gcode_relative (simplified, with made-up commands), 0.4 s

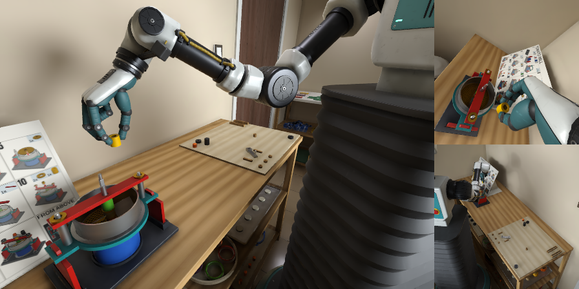R 636 -158 254, 0 0 -100, 91 40 0, 14, tips 14 31 124, 24 60 126, 6 60 125, -10 43 56, -22 42 51. Base. Camera 555 303 425, -29 -86 -41, -95 31 2

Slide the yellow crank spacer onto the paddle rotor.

G91 G1 X15.2 Y44.0 Z4.3 A0.6 B0.1 C6.1 S0.4
